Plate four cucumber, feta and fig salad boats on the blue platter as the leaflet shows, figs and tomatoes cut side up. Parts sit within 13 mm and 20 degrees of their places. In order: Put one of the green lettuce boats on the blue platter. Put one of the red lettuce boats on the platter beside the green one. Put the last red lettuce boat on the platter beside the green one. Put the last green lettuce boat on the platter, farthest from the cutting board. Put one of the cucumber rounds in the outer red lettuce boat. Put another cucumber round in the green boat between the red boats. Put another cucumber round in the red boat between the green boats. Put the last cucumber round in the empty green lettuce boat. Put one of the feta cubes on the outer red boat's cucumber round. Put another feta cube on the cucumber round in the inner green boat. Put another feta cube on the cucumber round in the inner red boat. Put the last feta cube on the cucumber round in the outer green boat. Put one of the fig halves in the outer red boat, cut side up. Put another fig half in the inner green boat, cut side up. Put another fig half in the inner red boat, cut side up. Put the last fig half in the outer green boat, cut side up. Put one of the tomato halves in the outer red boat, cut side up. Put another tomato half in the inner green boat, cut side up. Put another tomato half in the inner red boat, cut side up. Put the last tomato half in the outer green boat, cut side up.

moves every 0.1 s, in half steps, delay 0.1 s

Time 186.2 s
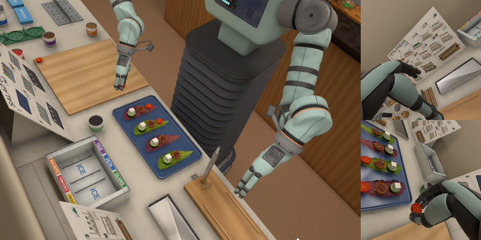C548 R487700454499600500484500401018t513525604i518556605m504556605e460620531 L570652345500600500568500573080t513510603i518411604m503410605e614659404

R600496426498462500500e520510402
R600496426498464500500
R600496426500466498500
R598498427500468498500
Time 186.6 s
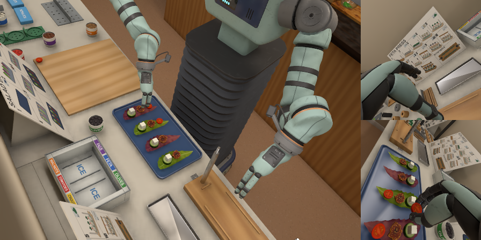C548 R507700439499600500509500400018t513525604i518556605m504556605e464622515 L570652344500600500568500573080t513510603i518411604m503410605e614659404

R595504431498472500500
R584514441498478500500e556508417
R555526462498484500500
R524534484498490500500
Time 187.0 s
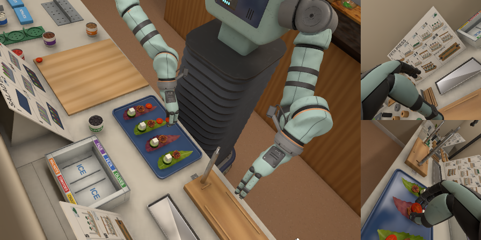C548 R528702424499600500531500405018t513525604i518556605m504556605e476623494 L570652344500600500568500573080t513510603i518411604m503410605e614659404

R506522497
hold
R499498504500500498500
hold
